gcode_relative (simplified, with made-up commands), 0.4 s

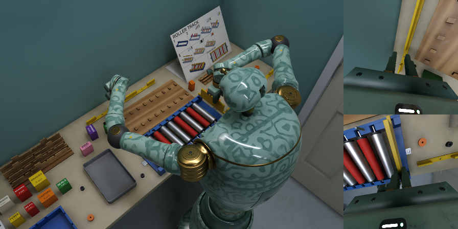R 370 -184 970, 0 0 -100, 12 -99 0, 7. L 693 243 972, 49 7 -87, -86 -9 -50, 22. Base. Camera -296 609 2134, 49 -38 -79, -59 -80 1

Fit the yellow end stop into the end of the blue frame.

T1 G91 G1 X0.6 Y0.0 Z-17.4 A0.0 B0.0 C0.0 S0.1
